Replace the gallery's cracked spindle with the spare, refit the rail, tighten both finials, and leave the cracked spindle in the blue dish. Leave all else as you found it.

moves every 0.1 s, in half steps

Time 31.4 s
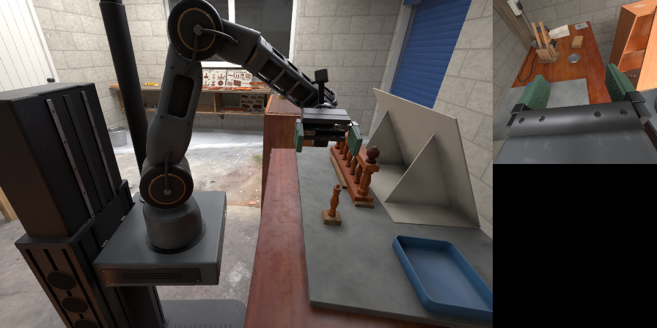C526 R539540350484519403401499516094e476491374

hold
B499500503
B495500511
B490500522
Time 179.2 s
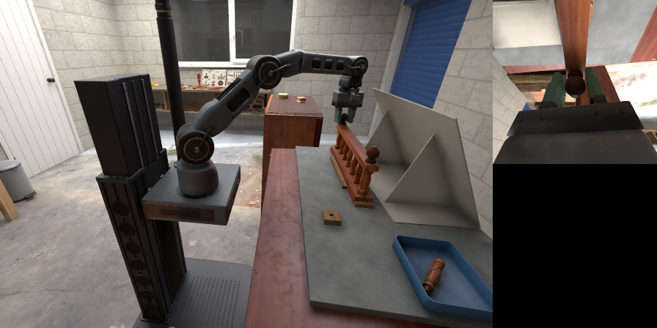C526 R595562466501600500401501490036e515514441

R500500500499412501464
R500500500499458501500
hold
hold
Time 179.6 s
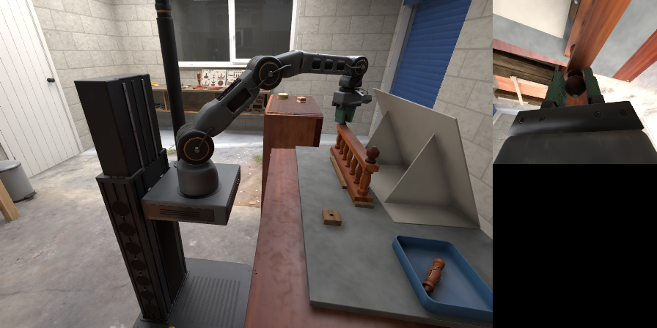C526 R595561466500600500408500461029e515514441

hold
hold
R500500500501526499500
R500500500501574499500
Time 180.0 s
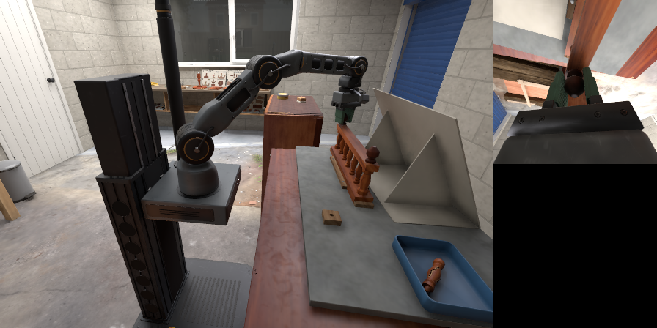C526 R595562467500600500403500476028e515514441

R500500500500604500500
R500500500501612501500
R500500500503612500500
R500500500503614500500
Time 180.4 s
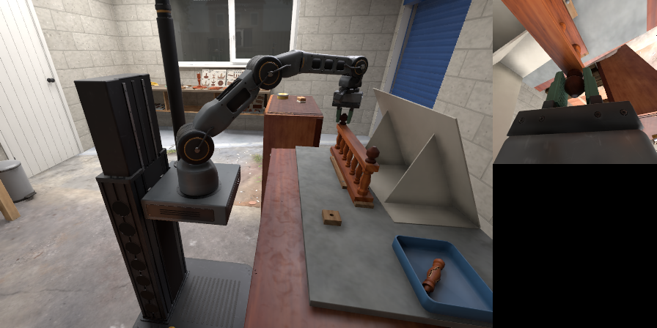C526 R595562466500600500419500558028e515514441

R500500500503614500500
R499500499501614501500
R497500500501614501500
R499500501503614500500
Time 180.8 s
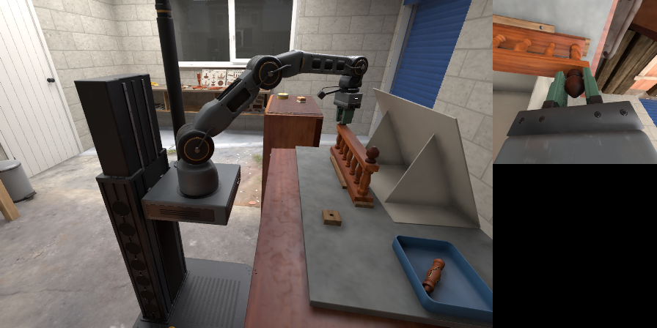C526 R595562466500600499493501600028e515514441

R499500501503612500500
R499500501503612500500
R499500501503614500500
R500500503503614500500
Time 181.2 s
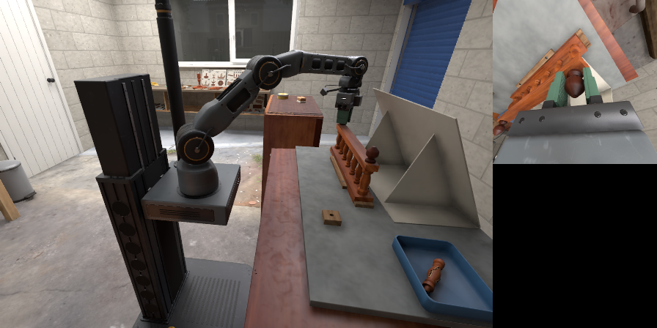C526 R595562466500600499572501570028e515514441

R500500503503614500500
R500500503504614498500
R500500503504614498500
R502500504503614500500
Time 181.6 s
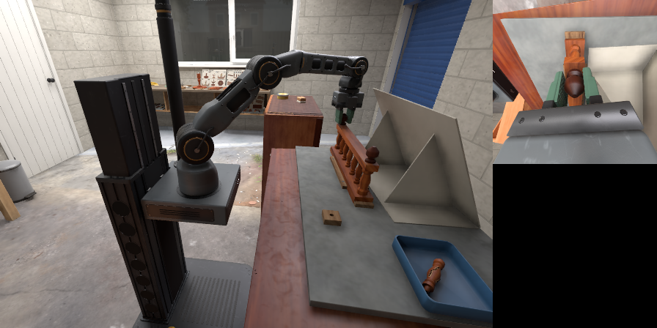C526 R595562466499600500599501490028e515514441

R503500503501588499500
R503500503501540499500
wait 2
R500500500500500500500
hold
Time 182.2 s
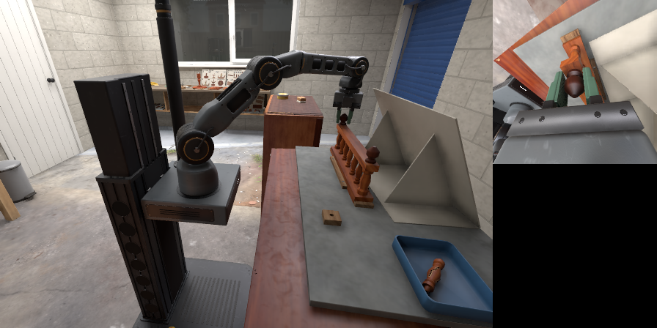C526 R595562466499600500592501461028e515514441

hold
hold
R500500500500500500510
R501500501500500500508
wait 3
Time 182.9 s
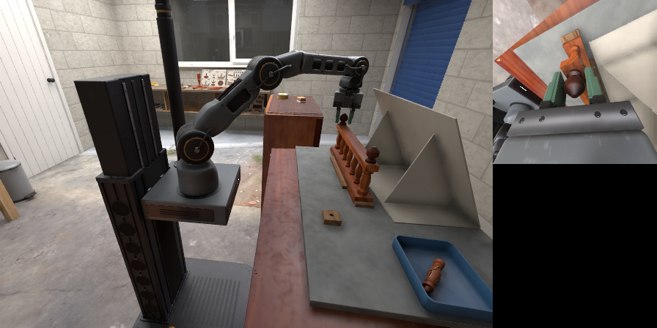C526 R595562466499600500592501461038e515514441

R499500499
R499500499500496500500
R500500500500460497500
R500500503500414497500
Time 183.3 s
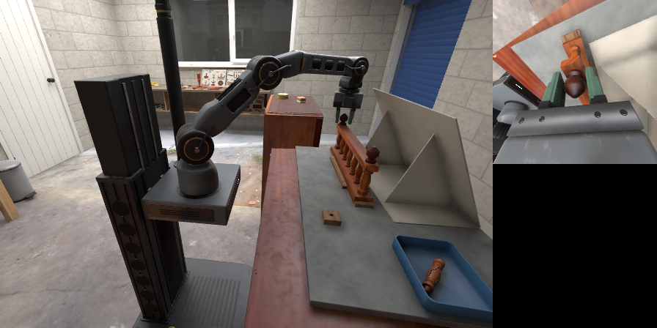C526 R595562466500600500596500474036e515514441

R500498503500392500500
R501498501500386500500
R501500499499386499500
R499500499499386499500
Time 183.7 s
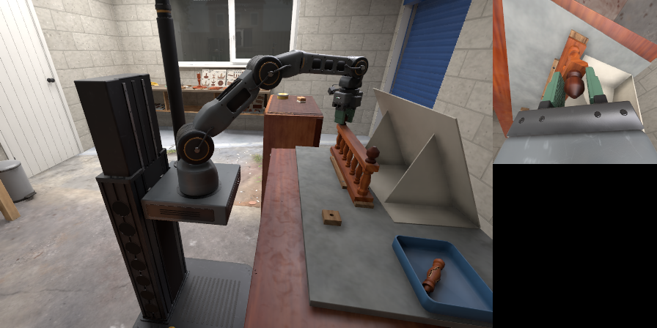C526 R595562466500600500583500555036e515514441

R500500500499388501500
R500500500499388501500
R500500500499386499500
R500500500499386499500
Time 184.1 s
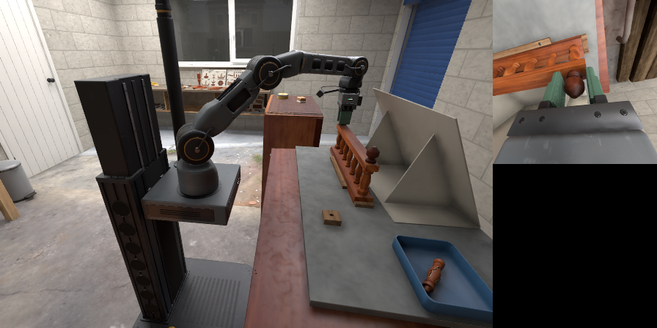C526 R595562466500600500511500599036e515514441

R500500500500386500500
R500500500499388501500
R500500500499388499500
R500500500499386499500
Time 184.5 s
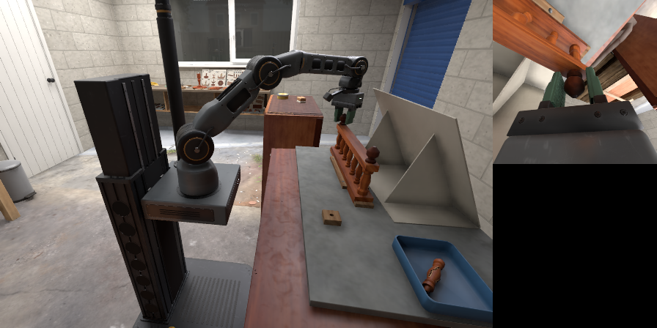C526 R595562467500600500431500573036e515514441

R500500500499386499500
R500498500500386500500
R500498500499388501500
R500500500497390500464
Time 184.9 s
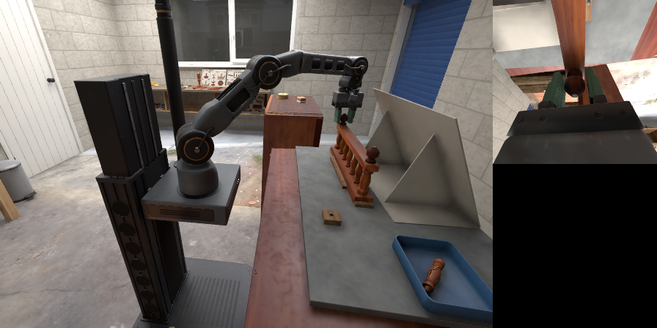C526 R595562467500600500400500494036e515514441

R500502500499426499500
R499500499500472500500
hold
hold
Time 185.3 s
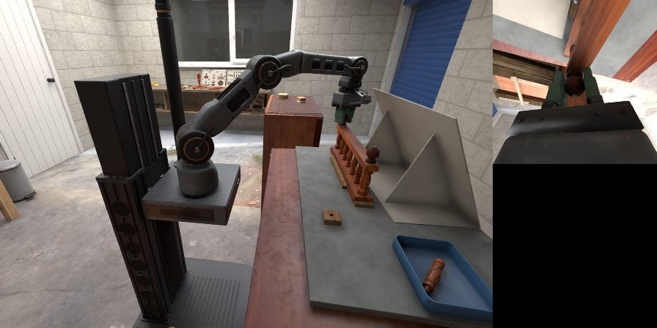C526 R595562467500600500408500462029e515514441

hold
R500498500500502500500
R500500500500538500500
R500500500501586499500
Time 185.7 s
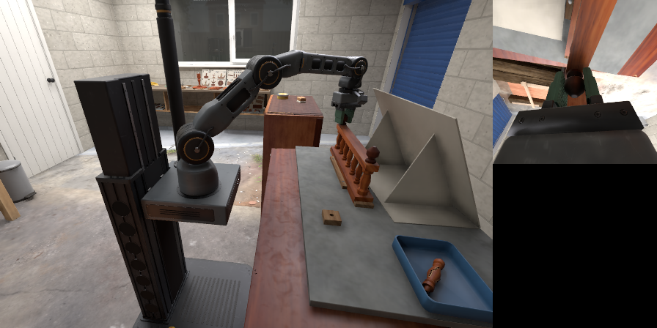C526 R595562467500600500402500482029e515514441

R500500500501608499500
R500500500501612501500
R500500500503614500500
R500500500503614500500
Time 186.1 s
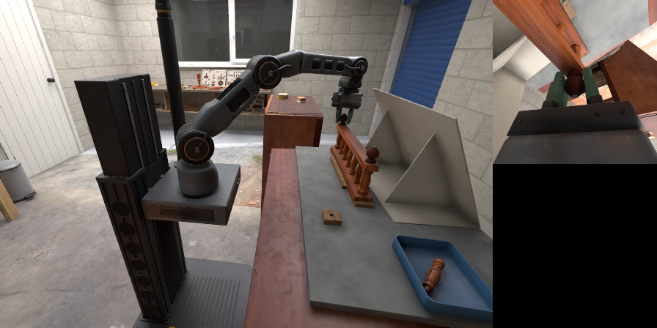C526 R595562467500600499416500555029e515514441

R500500500503614500500
R500500500501614501500
R500500500501612501500
R499500501503612500500
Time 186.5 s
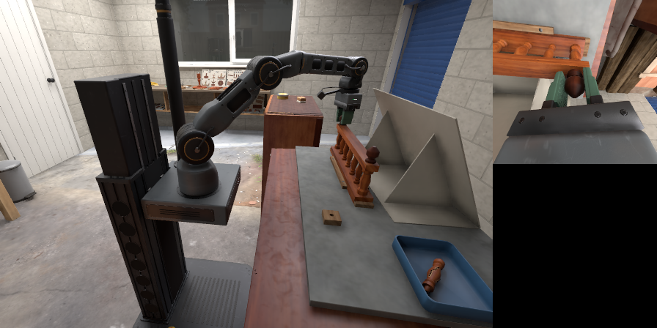C526 R596562466500600499499501600029e515514441

R499500501503614500500
R499500501503614500500
R499500501503614500500
R500500503504614498500
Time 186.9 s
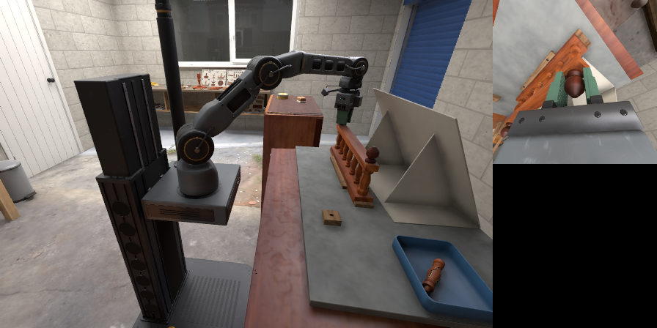C526 R595562466499600499576501565029e515514441

R500500503504612498500
R500500503504612498500
R500500503501614499500
R502500504501612499510
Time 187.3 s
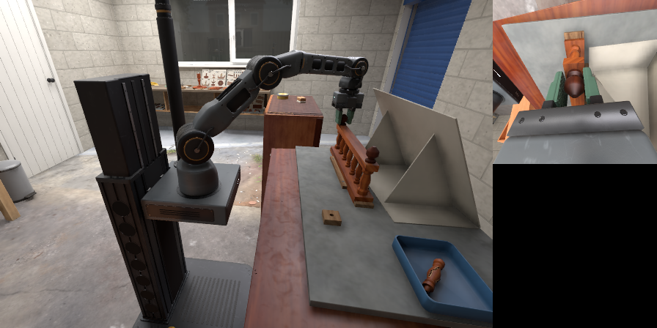C526 R595562466499600500599501484029e515514441

R502500504501574499507
R502500504501528499500
hold
R501500499500496500500
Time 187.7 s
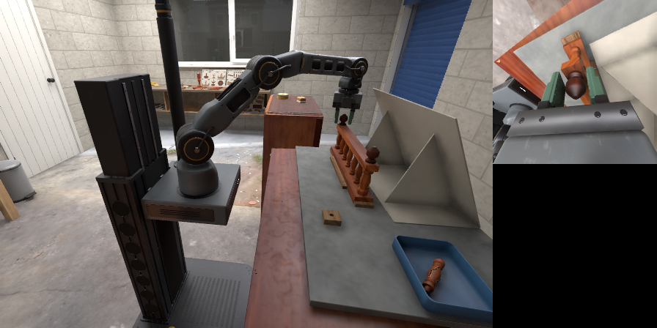C526 R595562467500600500593501462036e515514441

R501500499499460499500
R500500500499414499500
R497498500500392500500
R499498499500388500500
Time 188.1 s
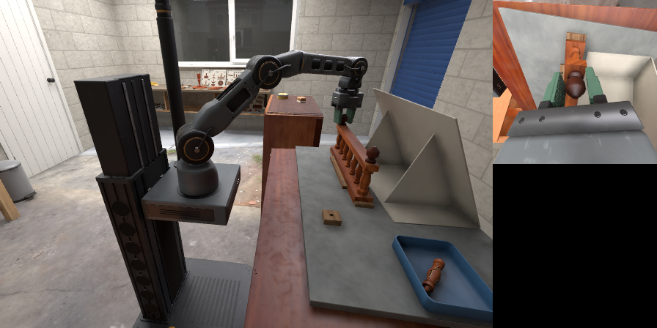C526 R595562467500600500597500525036e515514441

R501500499499388499500
R500500500499386499500
R500500500499386501500
R500500500499386501500
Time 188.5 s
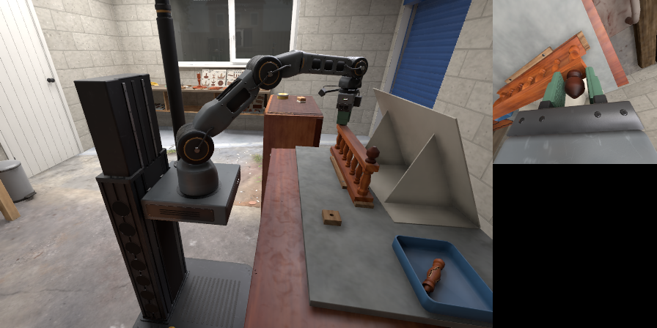C526 R595562467499600500543500590036e515514441

R500500500499386499500
R500500500499386499500
R500500500499388499500
R500500500499388501500
